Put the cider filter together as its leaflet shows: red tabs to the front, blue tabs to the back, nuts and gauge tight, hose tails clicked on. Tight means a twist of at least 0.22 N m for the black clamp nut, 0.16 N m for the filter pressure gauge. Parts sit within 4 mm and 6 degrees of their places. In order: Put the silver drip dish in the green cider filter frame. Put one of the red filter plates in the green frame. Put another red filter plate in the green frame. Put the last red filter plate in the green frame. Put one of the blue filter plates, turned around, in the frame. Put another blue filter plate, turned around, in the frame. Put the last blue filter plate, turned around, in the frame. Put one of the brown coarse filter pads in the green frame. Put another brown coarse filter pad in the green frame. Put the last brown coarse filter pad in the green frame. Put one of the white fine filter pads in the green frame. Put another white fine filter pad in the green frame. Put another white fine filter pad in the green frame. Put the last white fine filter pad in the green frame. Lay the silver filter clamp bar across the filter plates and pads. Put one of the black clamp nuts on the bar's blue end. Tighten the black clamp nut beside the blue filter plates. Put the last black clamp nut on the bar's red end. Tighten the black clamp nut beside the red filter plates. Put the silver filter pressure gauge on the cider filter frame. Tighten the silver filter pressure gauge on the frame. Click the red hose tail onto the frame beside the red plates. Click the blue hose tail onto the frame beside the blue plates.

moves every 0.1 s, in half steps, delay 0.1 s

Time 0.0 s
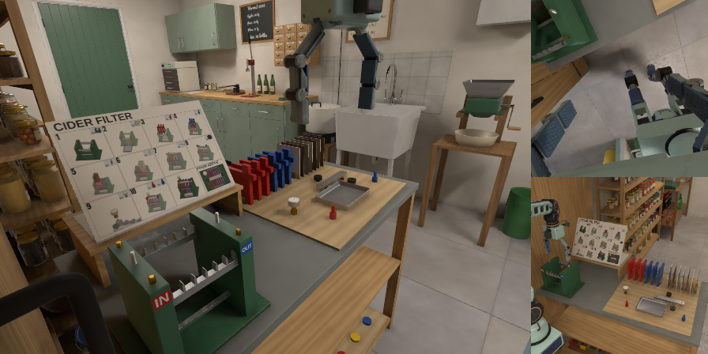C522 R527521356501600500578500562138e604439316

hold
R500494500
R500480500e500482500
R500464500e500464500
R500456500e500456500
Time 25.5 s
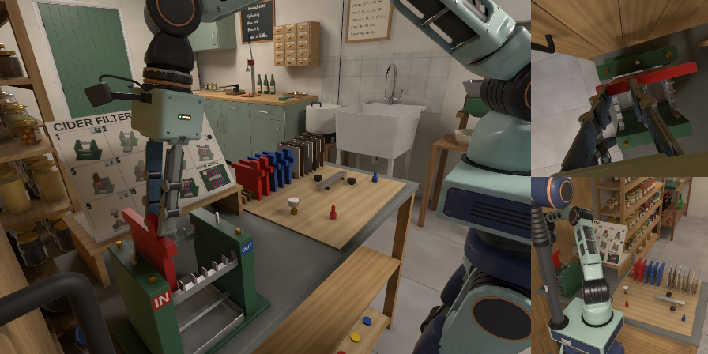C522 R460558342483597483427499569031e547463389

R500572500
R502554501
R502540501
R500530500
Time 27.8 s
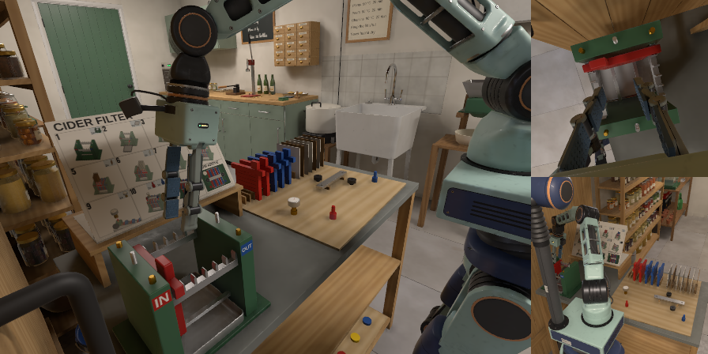C522 R464558362484598484427499568048e553458402

R525488627501498496500
R524490629503498497500
R525492627
R525492627503500497500
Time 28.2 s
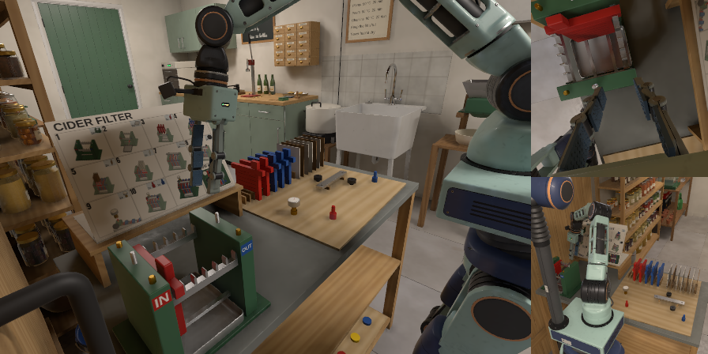C522 R469556389486598485426500567048e561455414

R525492627
R523492627503498497500e523508552
R524492629503498497500e521512553
R523492627503498497500e519514546
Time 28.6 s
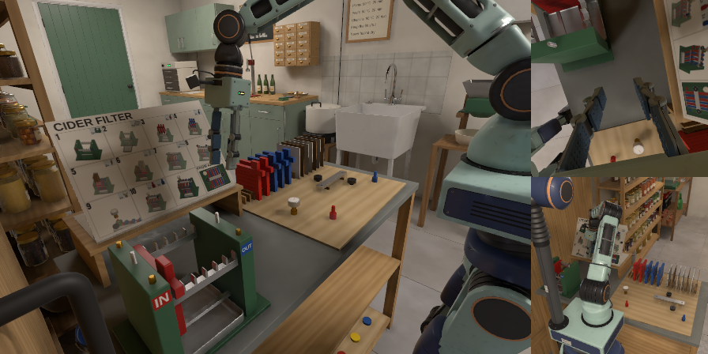C522 R475554417488598486425500566048e567456426

R523496625e516518543
R523500621503500497500e512522542
R523504621
R521510618503498499500
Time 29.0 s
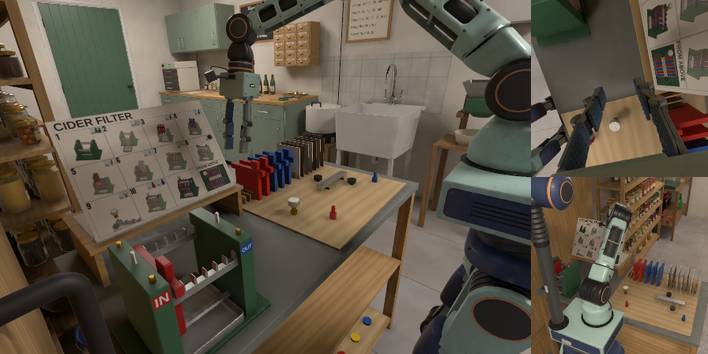C522 R480553444490599488425500566048e570461435

R521516612503498499500
R520522607503500497500
R518530600503500497500
R516536593
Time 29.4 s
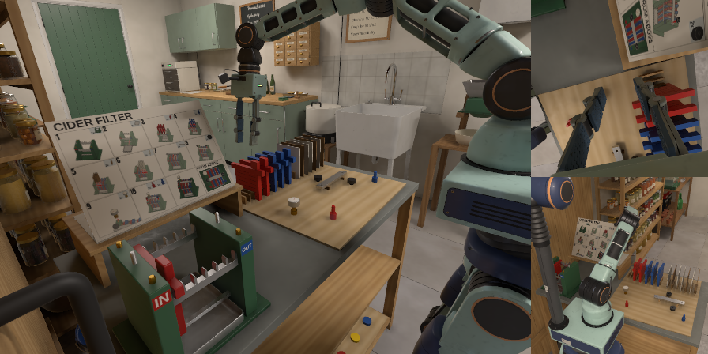C522 R485557469492599489424501565048e569470444

R516544583504500499500
R514552569
R508558547
R503560522
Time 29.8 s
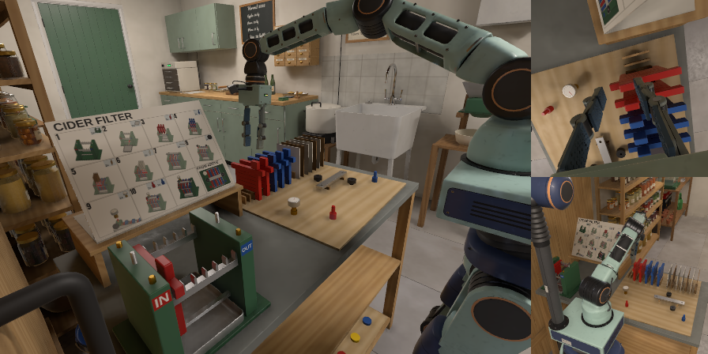C522 R488567485492599490424501565048e567481450

R502556507
R500552500
R498546499
R498540499
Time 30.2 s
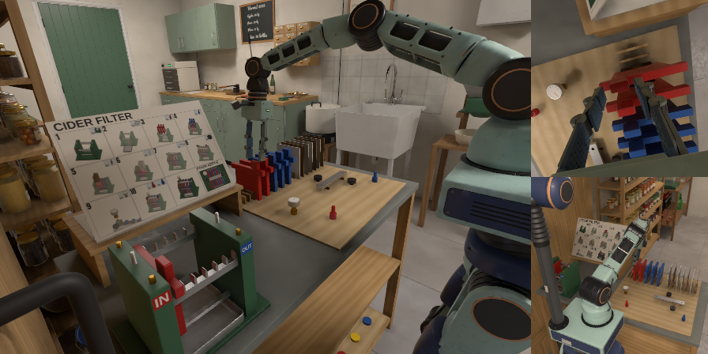C522 R488579487492599490424501565048e566486452

R500524500
hold
hold
R500500500500498500500
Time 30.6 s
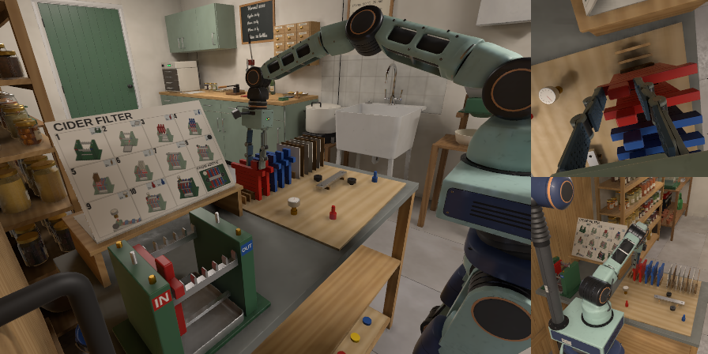C522 R488584487492599490424500565048e566487452

hold
hold
R498498499500500500460
R500498500500500500460
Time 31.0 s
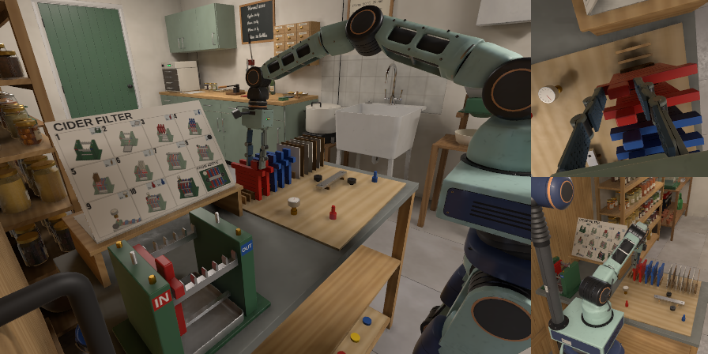C522 R488584487492599490424500564048e566487452

R500500500500500500460
R500500500500502500462
hold
hold
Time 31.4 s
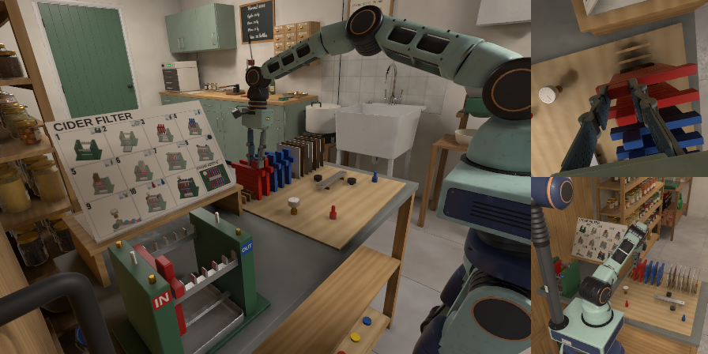C522 R488583487492599490424501565031e566487452

hold
hold
R500480500
R500458500
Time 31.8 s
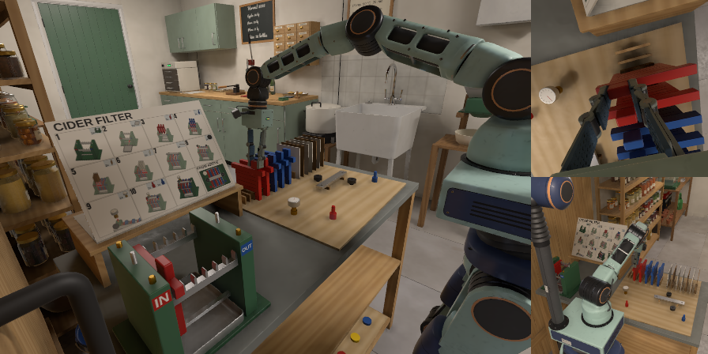C522 R488583487492599490424501565031e566486452

R502434494
R505422483
R513412454
R519408428
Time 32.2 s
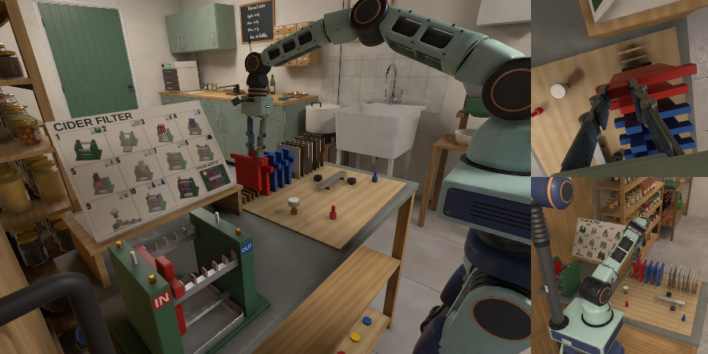C522 R489569484492599490424500565031e570475448

R523404415
R523404413
R522408412499502497500
R519410407e537436451
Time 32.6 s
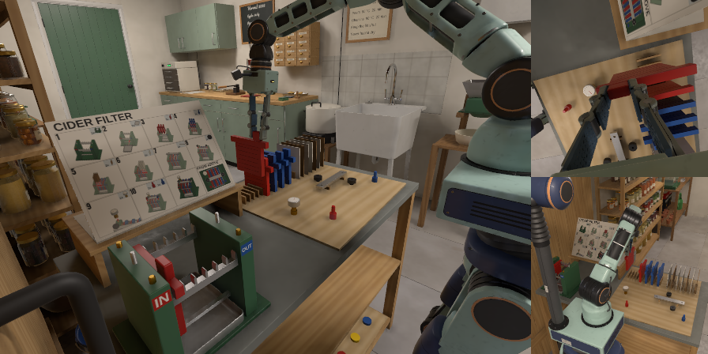C522 R494548466492599491424500565031e579455437

R511416401
R506422397498502499500
R497432390
R491440384
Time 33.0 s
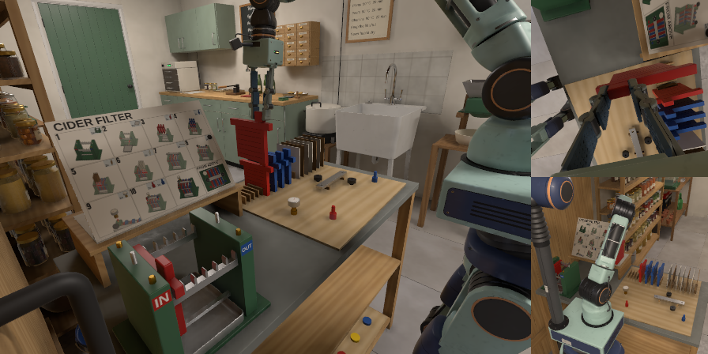C522 R496531444492599491425500567031e584444425

R484452379500500500500
R477462379
R468470376500502500500
R464480377
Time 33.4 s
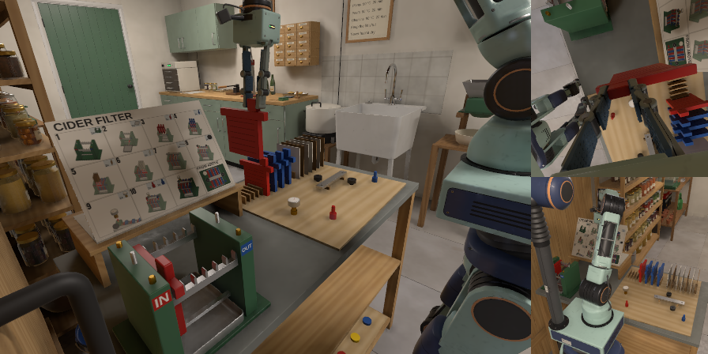C522 R492521418493599492426500567031e583440415

R460486374
R459490378497502501500
R458494380
R460498382
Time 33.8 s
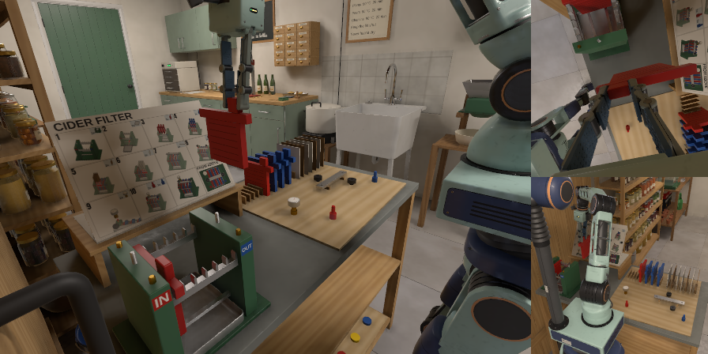C522 R483518391493599492427501568031e573443407

R460502387
R460506389
R462512396499502502500
R463520400
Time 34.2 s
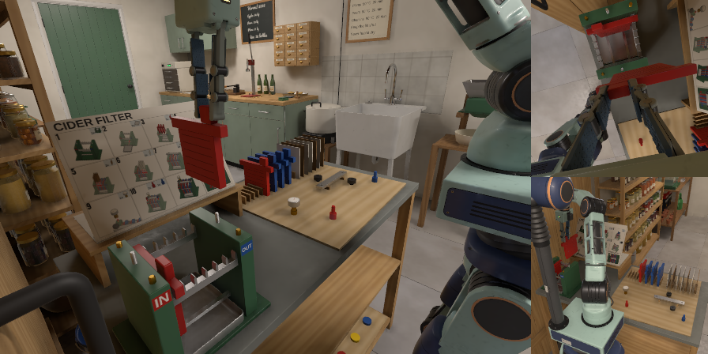C522 R474519367493599492427501568031e562449397

R465532411
R469542427
R480546458
R493544483
